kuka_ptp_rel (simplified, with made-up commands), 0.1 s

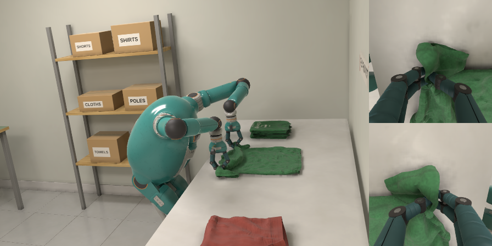R joints 114 91 -85 144 -89 77 79, 357 -230 32, 6 0 -100, -100 1 -6, 0, tips 0 -4 141, 12 8 145, -12 7 145. L joints 120 64 -84 137 -89 79 100, 357 108 32, 5 0 -100, 100 -1 5, 0, tips 0 4 143, 12 -7 146, -12 -8 146. Torso joints 360. Base. Camera 869 -2011 809, -34 90 -27, 94 33 -11

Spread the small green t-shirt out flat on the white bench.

R: PTP_REL {A1 -0.06, A2 0.10, A3 -0.04, A4 0.05, A5 -0.07, A6 -0.06, A7 -0.05}
R: SET_thumb({thumb_x 0.0, thumb_y -13.9, thumb_z 6.0})
R: SET_index({index_x 0.0, index_y 12.0, index_z 4.0})
R: SET_middle({middle_x 0.0, middle_y 11.9, middle_z 4.5})
L: PTP_REL {A1 -0.04, A2 -0.11, A3 -0.03, A4 -0.01, A5 -0.09, A6 -0.01, A7 0.10}
L: SET_thumb({thumb_x 0.0, thumb_y 14.4, thumb_z 6.5})
L: SET_index({index_x 0.0, index_y -13.0, index_z 4.5})
L: SET_middle({middle_x 0.0, middle_y -12.5, middle_z 4.0})
